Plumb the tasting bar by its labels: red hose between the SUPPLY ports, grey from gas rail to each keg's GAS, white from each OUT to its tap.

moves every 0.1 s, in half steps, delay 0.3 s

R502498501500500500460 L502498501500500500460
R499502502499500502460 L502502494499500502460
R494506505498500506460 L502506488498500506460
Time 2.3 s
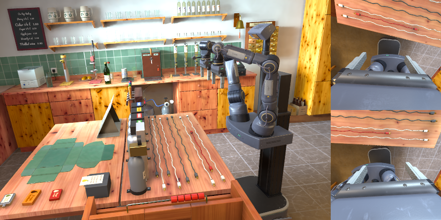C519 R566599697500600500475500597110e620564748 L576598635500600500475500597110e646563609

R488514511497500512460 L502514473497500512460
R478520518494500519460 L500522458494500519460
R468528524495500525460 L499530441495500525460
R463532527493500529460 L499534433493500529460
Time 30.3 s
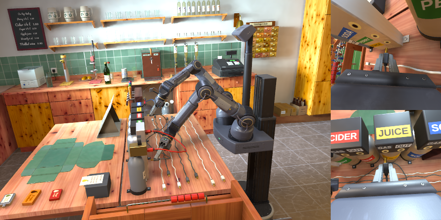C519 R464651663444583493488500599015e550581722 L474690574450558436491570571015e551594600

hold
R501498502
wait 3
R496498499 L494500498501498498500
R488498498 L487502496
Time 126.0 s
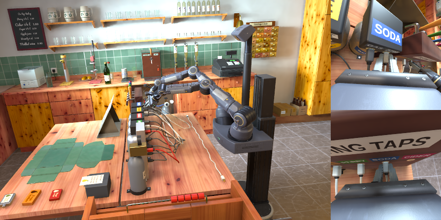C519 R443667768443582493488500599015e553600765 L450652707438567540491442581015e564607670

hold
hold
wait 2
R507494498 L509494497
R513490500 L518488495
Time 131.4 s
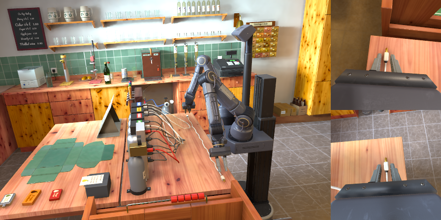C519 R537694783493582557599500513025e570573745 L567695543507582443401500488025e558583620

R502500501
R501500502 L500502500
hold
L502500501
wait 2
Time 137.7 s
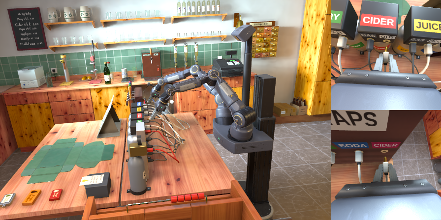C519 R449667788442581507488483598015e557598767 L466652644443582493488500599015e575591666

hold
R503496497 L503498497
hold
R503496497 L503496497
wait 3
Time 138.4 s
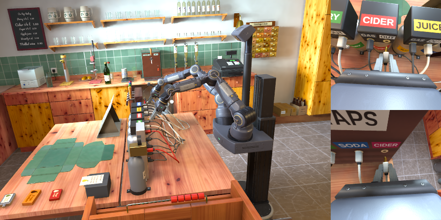C519 R449667788442581507489483598015e557597767 L466652644443582493488500599015e575591666

R497496497502498501500 L497500497502502499500e489508501
R488496497 L488500497e482510497
R483498495 L483500495
R481498494 L481500494
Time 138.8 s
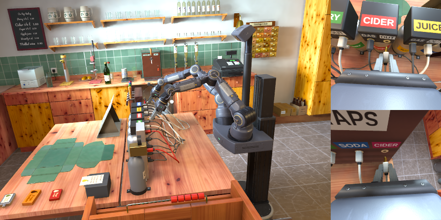C519 R449667787442581507489483598015e557597767 L466652644443582493488500599015e575591666

R477496493 L476498495499500502500
R475496495499500502500 L473500494
R465498490499500504500 L469500493499500504500
R458498481500498508500 L462500489500500506500
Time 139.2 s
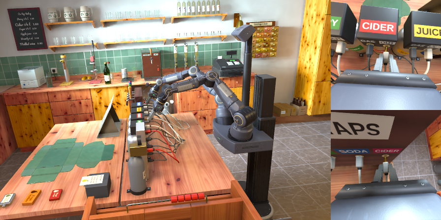C519 R445667787442581507488482598015e554599766 L462652643443582494489500599015e571593665

R454498478 L460502488500500508500
R452498478499498510500 L458502487
R459498477
R461498478 L461502491
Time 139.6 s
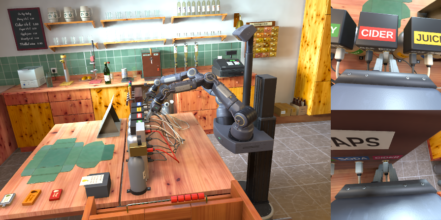C519 R441667787441581508488482598015e550603764 L458652643443582494489500599015e567596663

hold
R465498479498498508500 L463502491
R481498488499498504500 L479500494500500506500
R499496496499498502500 L494500498499500502500
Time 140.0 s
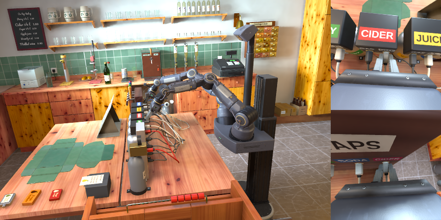C519 R441667786441581508489482598015e548605764 L458652643443582494489500599015e565597662

R506496500498500499500 L502500501500500500500
R509496498 L507498498501500498500
R507496498
L506498495
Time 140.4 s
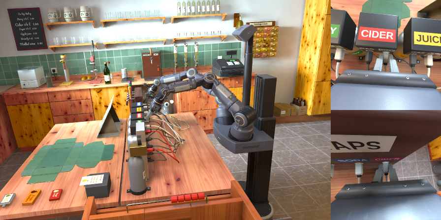C519 R441667786442581508488482598015e549604764 L458652643443582494489500599015e566595662

hold
hold
hold
hold
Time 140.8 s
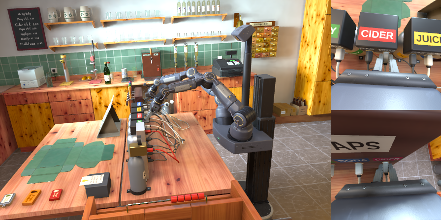C519 R441667786442581508488482598015e550602764 L458652643444582494489500599015e567594662

R504496499500500500500
hold
hold
R506496500
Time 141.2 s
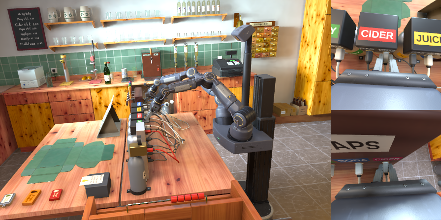C519 R441667786442581507488483598015e550602765 L458652643443582494489500599015e568594663

R502496499
hold
hold
hold
R504496499500500500510 L508498500501500498510
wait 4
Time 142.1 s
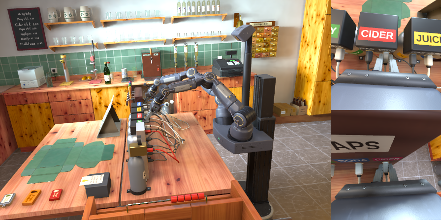C519 R441667786442581507488483598015e550603765 L458652643443582494489500599015e568594663

hold
R503498497 L502498499
R511492499 L506492500
R521480500 L515482500
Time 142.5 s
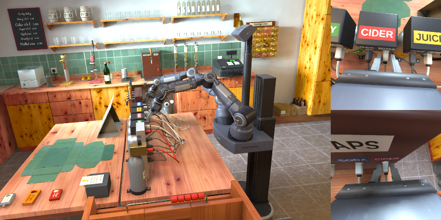C519 R441667787442581507488483598025e550603765 L458652643444583494489500599025e568594663

R532466497 L527468502
R543454496 L539456501
R559446497496500499500 L557446504
R571442498494500498500 L571444507
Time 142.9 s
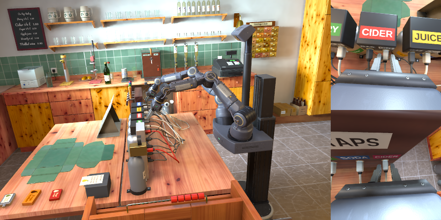C519 R443665787442581507488483598025e552601765 L460650643444583494489500599025e569593663

R583440502494500498500 L581440509e577466515
R587442501492500500500 L585442509e581472516
R579450501492500500500 L579448507
R568456502494500498500 L570456504
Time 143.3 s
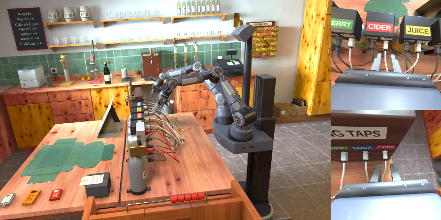C519 R456654787442581505488485598025e563591765 L472639645444583494489500599025e580586664

R548468500496498499500 L549468502500498500500
R530480498 L529482502
R515492498498500499500 L513492500
hold
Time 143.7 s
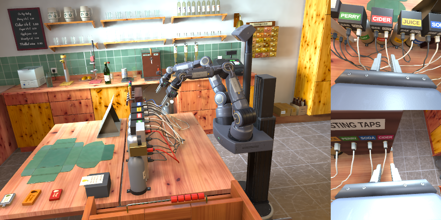C519 R472644787443582502488490599025e578581763 L488629647444582494489499599025e596580665

hold
L502498499
hold
hold
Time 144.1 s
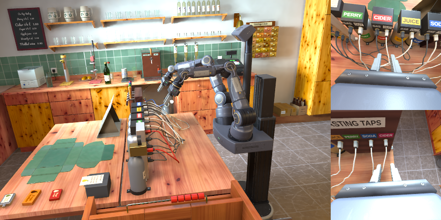C519 R474642787443582500488491599025e581579763 L490627647444582494488500599025e600579666

hold
hold
hold
hold
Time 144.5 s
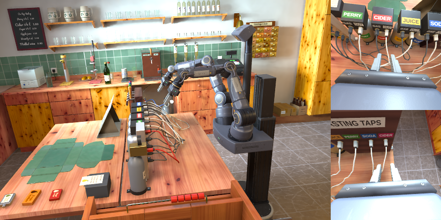C519 R474642787443582500488491599025e581579763 L490627647444583494488500599025e600579666

hold
hold
hold
hold
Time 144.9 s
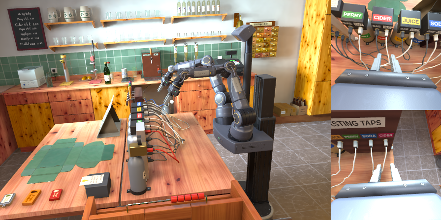C519 R474642787443582500488491599025e581579763 L490627647444583494488500599025e600579666

done
